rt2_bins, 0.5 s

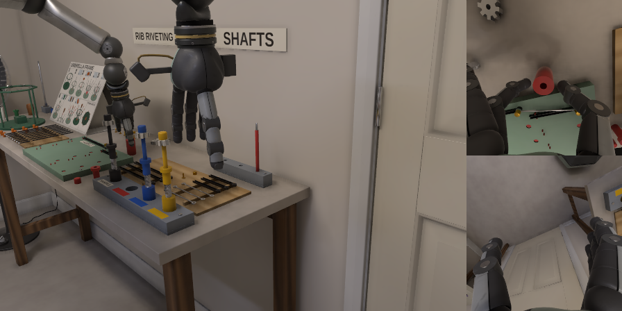R 483 -372 274, 0 0 -100, 0 100 0, 126, tips 0 -75 145, 23 74 147, 0 74 147, -23 74 147. L 448 500 57, 10 5 -99, 3 -100 -5, 39, tips 0 29 145, 23 -100 131, 0 -28 146, -23 -103 129. Base. Camera 325 -989 465, 30 90 -32, 94 -33 -4

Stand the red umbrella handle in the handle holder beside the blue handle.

0 128 128 128 128 128 128 0 128 128 128 128 128 128 128 128 128 128 128 128 128 128 124 128 128 128 211 128 125 128 128 128 128 128 132 128 128 128 128 128 128 128
